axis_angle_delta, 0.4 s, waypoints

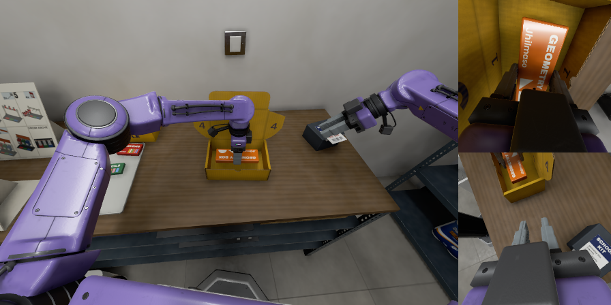R 587 -256 200, 5 65 -75, 100 -9 0, 26. L 553 30 74, 0 0 -100, -100 -10 0, 60. Base. Head 7 49. Camera 127 9 580, 65 8 -76, 12 -99 0

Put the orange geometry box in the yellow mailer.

right position: 0.0 0.0 0.0
left position: 0.0 0.0 -5.0; rotation: -0.30 -0.43 0.85 0.3; gripper: 5.8
base: 0.0 0.0 0.0
